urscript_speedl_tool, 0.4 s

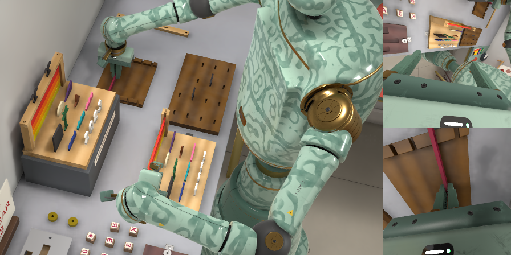R -112 1625 1441, 1 100 0, -97 1 22, 5. L 22 1324 810, 15 76 63, 19 -64 74, 110. Base. Camera 1628, 7 80 60, 100 -9 0

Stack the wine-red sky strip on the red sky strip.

speedl(in_tool([0.001, -0.024, -0.070, 0.00, 0.00, 0.00]), a=5) # right
rq_move(255) # right
speedl(in_tool([0.000, 0.000, 0.000, 0.00, 0.00, 0.00]), a=5) # left
rq_move(0) # left
set_base([0.000, 0.000, 0.000])
